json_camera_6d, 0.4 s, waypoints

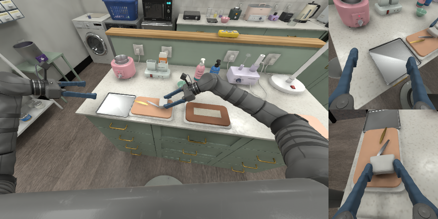R 16 -46 643, -82 34 46, 2 -79 62, 53. L -405 -105 583, 57 -10 81, 71 55 -43, 124. Camera 530, 0 -62 -79
{"right": {"position": [0.016, -0.046, 0.643], "rotation": [-0.575, -0.514, -0.637, 0.017, -0.786, 0.618], "gripper": 0.053}, "left": {"position": [-0.405, -0.105, 0.583], "rotation": [0.405, -0.828, -0.387, 0.712, 0.552, -0.435], "gripper": 0.124}}

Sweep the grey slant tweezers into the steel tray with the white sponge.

{"right": {"position": [-0.134, -0.031, 0.630], "rotation": [-0.568, -0.469, -0.677, -0.090, -0.782, 0.617], "gripper": 0.053}, "left": {"position": [-0.405, -0.106, 0.583], "rotation": [0.399, -0.833, -0.384, 0.722, 0.544, -0.428], "gripper": 0.124}}
